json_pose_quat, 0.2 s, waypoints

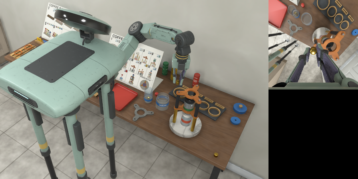R 417 -365 339, 0 1 -100, 50 -87 -1, 20. Base. Camera -649 -772 1253, 63 40 -66, 55 -84 2
{"arm": {"position": [0.417, -0.365, 0.339], "rotation": [0.004, -0.966, -0.259, 0.001], "gripper": 0.020}, "base": [0.000, 0.000, 0.000]}

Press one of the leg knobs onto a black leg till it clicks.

{"arm": {"position": [0.415, -0.379, 0.321], "rotation": [-0.002, -0.966, -0.259, 0.002], "gripper": 0.009}}
